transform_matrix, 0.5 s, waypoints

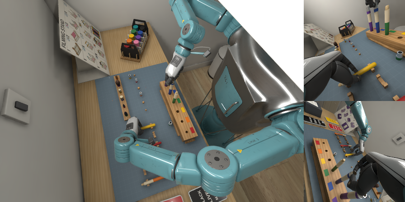R 424 -57 161, 0 1 -100, 74 67 0, 4, tips 18 33 106, 18 58 107, 7 45 64. L 590 115 36, -30 -6 -95, -20 98 0, 2, tips 15 -34 125, 16 -58 126, 6 -44 65. Base. Camera 560 313 717, -5 -45 -89, -99 11 0
right matrix: -0.668 0.744 0.000 0.424 0.744 0.668 0.005 -0.057 0.004 0.003 -1.000 0.161; gripper: 0.004; thumb: 0.018 0.033 0.106; index: 0.018 0.058 0.107; middle: 0.007 0.045 0.064
left matrix: -0.933 -0.196 -0.301 0.590 -0.188 0.981 -0.058 0.115 0.306 0.003 -0.952 0.036; gripper: 0.002; thumb: 0.015 -0.034 0.125; index: 0.016 -0.058 0.126; middle: 0.006 -0.044 0.065
base: 0.000 0.000 0.000

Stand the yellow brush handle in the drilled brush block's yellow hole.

right matrix: -0.669 0.744 -0.002 0.422 0.744 0.669 0.003 -0.059 0.004 0.001 -1.000 0.137; gripper: 0.000; thumb: 0.018 0.036 0.105; index: 0.019 0.055 0.107
left matrix: -0.989 -0.057 -0.138 0.572 -0.040 0.991 -0.125 0.110 0.144 -0.118 -0.983 0.088; gripper: 0.000; thumb: 0.016 -0.041 0.122; index: 0.017 -0.051 0.124; middle: 0.006 -0.043 0.065
